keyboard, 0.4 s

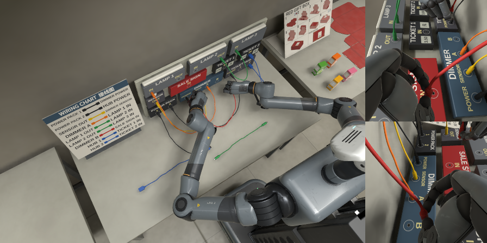R 253 1188 780, -37 63 68, -93 -22 -30, 0, tips 16 34 107, 25 55 110, 6 45 63, -14 43 56. L 50 1101 656, -46 63 62, -68 20 -71, 0, tips 16 -34 108, 25 -56 109, 6 -46 63, -14 -43 56. Base. Camera 1279, 0 90 43, 100 0 0

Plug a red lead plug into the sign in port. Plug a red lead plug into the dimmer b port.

R> a18 f4 w21 q6 L> d2 r6 w32 e5
